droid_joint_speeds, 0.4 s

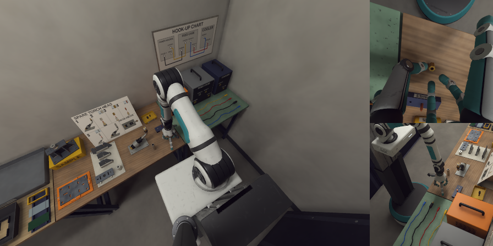R joints -3 58 110 2 12 -55, 502 22 51, 0 1 -100, 57 82 0, 36, tips 0 -27 147, 113 -37 129, 15 21 147, -15 21 146, -112 -37 129. Torso joints 892. Base. Camera 6 153 1006, 49 -27 -83, -48 -88 0

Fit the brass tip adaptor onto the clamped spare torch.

[0.00, 0.05, -0.03, 0.00, -0.01, -0.01, 0.77, 0.000, 0.000, 0.000, 0.000, 0.000, 0.000, 0.000, 0.000, 0.000, 0.000, 0.000, 0.000, 0.000, 0.000, 0.000, 0.000, 0.000, 0.000, 0.000]
